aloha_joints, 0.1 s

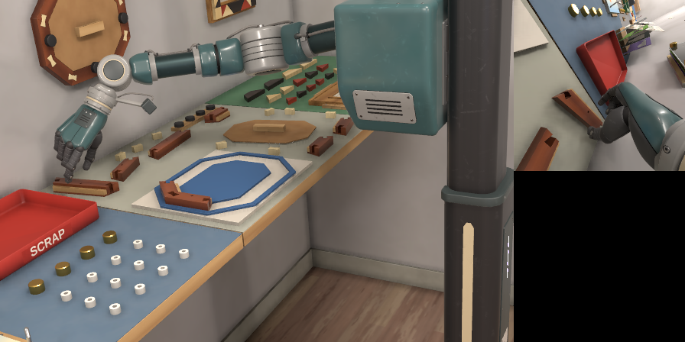R joints 77 -3 -75 40 93 -54 -74, 699 175 47, 40 4 -91, -15 99 -2, 32, tips 15 14 124, 15 79 125, 6 43 74, -10 41 66, -22 39 60. Torso joints 675. Base. Camera -379 1159 577, 50 -78 -38, -86 -50 -9
[1.341, -0.051, -1.302, 0.690, 1.625, -0.940, -1.300, 0.33, 0.015, 0.014, 0.124, 0.015, 0.079, 0.125, 0.006, 0.043, 0.074, -0.010, 0.041, 0.066, -0.022, 0.039, 0.060, 0.675, 0.000, 0.000, 0.000]

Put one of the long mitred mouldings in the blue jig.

[1.332, -0.039, -1.323, 0.714, 1.630, -0.921, -1.288, 0.34, 0.015, 0.014, 0.124, 0.015, 0.079, 0.125, 0.006, 0.043, 0.074, -0.010, 0.041, 0.066, -0.021, 0.039, 0.059, 0.676, 0.000, 0.000, 0.000]
